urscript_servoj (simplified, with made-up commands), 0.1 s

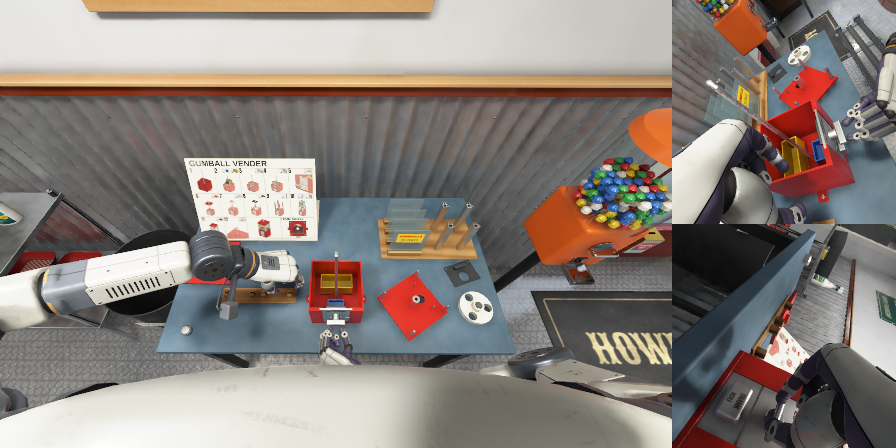R joints 16 24 -107 83 -82 -59 41, 293 1 85, 95 -3 -31, 2 100 -2, 7, tips 16 30 124, 16 61 125, 6 44 74, -10 40 66, -22 39 60. L joints 42 57 -81 119 61 -39 -15, 360 120 232, 0 -1 -100, -25 97 -1, 21, tips 15 -21 124, 15 -72 126, 6 -43 74, -10 -40 66, -21 -39 59. Torso joints 946. Base. Head 0 56. Camera 120 0 865, 56 0 -83, 0 -100 0
right: servoj([0.2773, 0.4275, -1.8660, 1.4504, -1.4268, -1.0311, 0.7211])
right: rq_move(236)
right: set_thumb([0.016, 0.030, 0.124])
right: set_index([0.016, 0.061, 0.125])
right: set_middle([0.006, 0.044, 0.074])
right: set_ring([-0.010, 0.040, 0.066])
right: set_little([-0.022, 0.039, 0.060])
left: servoj([0.7313, 0.9911, -1.4176, 2.0809, 1.0646, -0.6825, -0.2689])
left: rq_move(199)
left: set_thumb([0.015, -0.021, 0.124])
left: set_index([0.015, -0.072, 0.126])
left: set_middle([0.006, -0.043, 0.074])
left: set_ring([-0.010, -0.040, 0.066])
left: set_little([-0.021, -0.039, 0.059])
set_torso([0.946])
set_base([0.000, 0.000, 0.0000])
set_head([-0.0022, 0.9772])

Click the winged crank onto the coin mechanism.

right: servoj([0.2959, 0.4421, -1.8506, 1.4783, -1.3917, -0.9984, 0.7329])
right: rq_move(234)
right: set_thumb([0.015, 0.031, 0.124])
right: set_index([0.015, 0.063, 0.125])
right: set_middle([0.006, 0.043, 0.074])
right: set_ring([-0.011, 0.040, 0.066])
right: set_little([-0.021, 0.039, 0.059])
left: servoj([0.7334, 0.9888, -1.4180, 2.0754, 1.0712, -0.6824, -0.2741])
left: set_thumb([0.015, -0.020, 0.124])
left: set_index([0.014, -0.072, 0.126])
left: set_middle([0.006, -0.044, 0.074])
set_head([-0.0035, 0.9771])
